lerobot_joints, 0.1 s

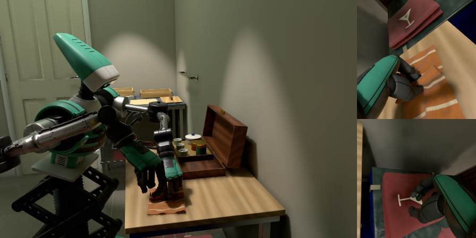R joints 108 101 -74 112 77 -76 32, 475 -500 172, 0 0 -100, 93 -36 0, 20, tips 15 29 124, 24 64 125, 6 64 125, -10 40 66, -21 40 60. L joints 100 -3 -92 78 76 -51 14, 475 -248 16, 1 0 -100, -33 94 0, 0, tips 14 -35 125, 24 -49 125, 7 -50 125, -10 -41 65, -21 -39 58. Torso joints 135. Base. Camera 642 -1217 547, -12 96 -24, 99 11 -3
{"right_j1.pos": 108.1, "right_j2.pos": 100.7, "right_j3.pos": -73.5, "right_j4.pos": 111.8, "right_j5.pos": 77.0, "right_j6.pos": -76.0, "right_j7.pos": 32.3, "right_grip.pos": 21, "right_thumb_x.pos": 15.0, "right_thumb_y.pos": 29.2, "right_thumb_z.pos": 124.2, "right_index_x.pos": 23.7, "right_index_y.pos": 64.0, "right_index_z.pos": 125.4, "right_middle_x.pos": 6.1, "right_middle_y.pos": 64.2, "right_middle_z.pos": 125.5, "right_ring_x.pos": -9.9, "right_ring_y.pos": 40.1, "right_ring_z.pos": 66.4, "right_little_x.pos": -21.1, "right_little_y.pos": 39.5, "right_little_z.pos": 59.6, "left_j1.pos": 99.9, "left_j2.pos": -3.0, "left_j3.pos": -91.5, "left_j4.pos": 78.2, "left_j5.pos": 75.8, "left_j6.pos": -51.2, "left_j7.pos": 13.8, "left_grip.pos": 0, "left_thumb_x.pos": 14.3, "left_thumb_y.pos": -35.1, "left_thumb_z.pos": 124.8, "left_index_x.pos": 23.9, "left_index_y.pos": -48.9, "left_index_z.pos": 125.2, "left_middle_x.pos": 6.5, "left_middle_y.pos": -50.4, "left_middle_z.pos": 125.5, "left_ring_x.pos": -9.9, "left_ring_y.pos": -40.5, "left_ring_z.pos": 64.8, "left_little_x.pos": -21.2, "left_little_y.pos": -39.2, "left_little_z.pos": 58.5, "t1.pos": 134.9, "forward.pos": 0.0, "left.pos": 0.0, "turn_left.pos": 0.0}

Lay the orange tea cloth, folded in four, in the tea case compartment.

{"right_j1.pos": 108.1, "right_j2.pos": 100.7, "right_j3.pos": -73.5, "right_j4.pos": 111.7, "right_j5.pos": 77.0, "right_j6.pos": -76.1, "right_j7.pos": 32.3, "right_grip.pos": 21, "right_thumb_x.pos": 15.0, "right_thumb_y.pos": 29.0, "right_thumb_z.pos": 124.5, "right_index_x.pos": 23.7, "right_index_y.pos": 64.1, "right_index_z.pos": 125.4, "right_middle_x.pos": 6.3, "right_middle_y.pos": 64.4, "right_middle_z.pos": 125.9, "right_ring_x.pos": -10.0, "right_ring_y.pos": 40.2, "right_ring_z.pos": 65.7, "right_little_x.pos": -20.8, "right_little_y.pos": 39.5, "right_little_z.pos": 59.7, "left_j1.pos": 100.1, "left_j2.pos": -2.9, "left_j3.pos": -91.2, "left_j4.pos": 78.5, "left_j5.pos": 76.0, "left_j6.pos": -51.7, "left_j7.pos": 13.8, "left_grip.pos": 0, "left_thumb_x.pos": 18.3, "left_thumb_y.pos": -66.5, "left_thumb_z.pos": 111.0, "left_index_x.pos": 19.1, "left_index_y.pos": -33.7, "left_index_z.pos": 118.2, "left_middle_x.pos": 4.5, "left_middle_y.pos": -38.2, "left_middle_z.pos": 117.8, "left_ring_x.pos": -9.9, "left_ring_y.pos": -40.5, "left_ring_z.pos": 61.9, "left_little_x.pos": -20.4, "left_little_y.pos": -39.2, "left_little_z.pos": 56.0, "t1.pos": 134.6, "forward.pos": 0.0, "left.pos": 0.1, "turn_left.pos": 0.0}
